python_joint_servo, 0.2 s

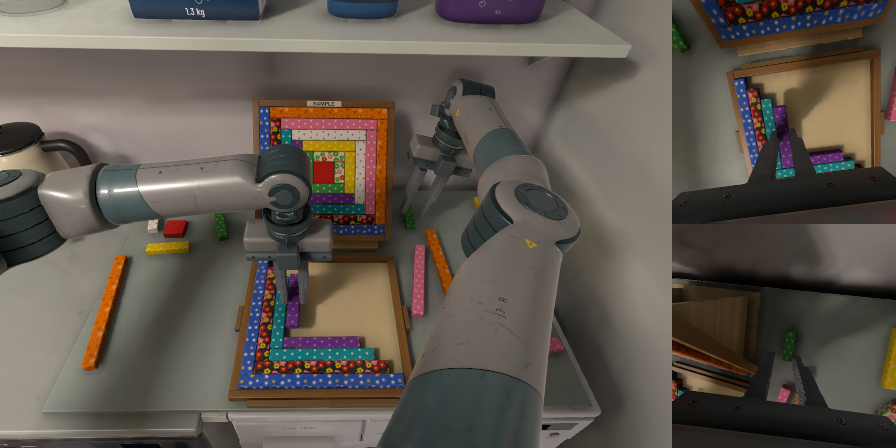R joints 82 35 -77 35 -88 90 -1, 777 -438 917, -1 23 -97, 1 -97 -23, 33. L joints 80 -8 -84 80 79 -96 88, 540 -186 918, 0 1 -100, 1 -100 -1, 21. Torso joints 707. Base. Camera 129 -243 1492, 72 -2 -70, -1 -100 2
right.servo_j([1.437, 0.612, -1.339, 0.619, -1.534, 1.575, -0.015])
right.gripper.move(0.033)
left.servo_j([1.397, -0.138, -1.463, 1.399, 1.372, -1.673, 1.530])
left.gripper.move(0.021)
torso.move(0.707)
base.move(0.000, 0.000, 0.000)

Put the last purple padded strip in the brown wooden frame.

right.servo_j([1.437, 0.611, -1.339, 0.616, -1.534, 1.576, -0.016])
left.servo_j([1.387, -0.134, -1.483, 1.400, 1.367, -1.644, 1.523])
left.gripper.move(0.010)
